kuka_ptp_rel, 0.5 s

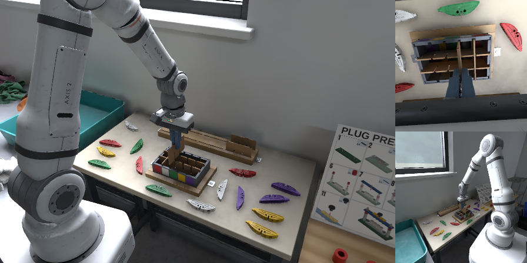R joints 18 19 127 0 34 -8, 446 -123 121, 1 0 -100, 17 99 0, 2. Torso joints 533. Base. Camera -243 -420 688, 78 25 -57, 31 -95 0

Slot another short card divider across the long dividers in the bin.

PTP_REL {A1 0.12, A2 3.03, A3 0.06, A4 0.07, A5 -2.59, A6 -0.17}
GRIP(0.0)
